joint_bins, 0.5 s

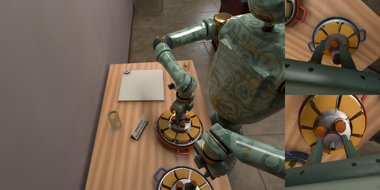R joints 87 10 -92 103 -132 107 119, 368 24 157, 0 0 -100, -86 -50 0, 45. L joints 119 60 -117 114 128 -96 80, 420 301 227, 0 0 -100, -3 100 0, 36. Torso joints 398. Base. Camera 648 454 867, -15 -65 -75, -95 30 -7

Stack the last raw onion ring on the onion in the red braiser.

134 130 132 131 132 133 129 136 128 128 128 128 128 128 128 83 128 128 128 128
